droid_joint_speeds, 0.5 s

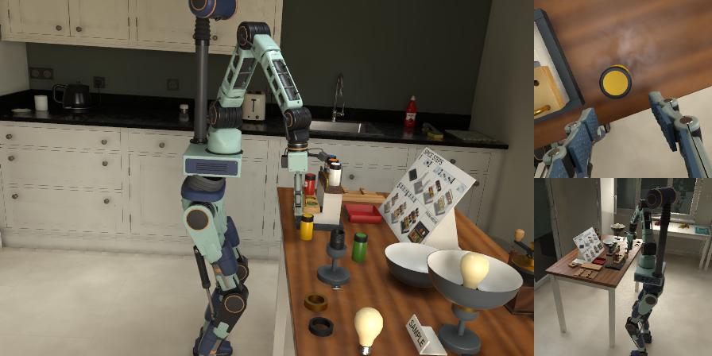R joints 63 29 5 109 2 39 -54, 295 -407 112, 9 -3 -100, -11 -99 2, 64. Torso joints 411. Base. Camera 124 -1819 624, 4 96 -29, 100 -3 6

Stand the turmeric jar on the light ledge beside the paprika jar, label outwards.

[-0.15, 0.17, -0.06, -0.12, 0.03, -0.03, 0.29, 0.54, 0.000, 0.000, 0.000, 0.000]
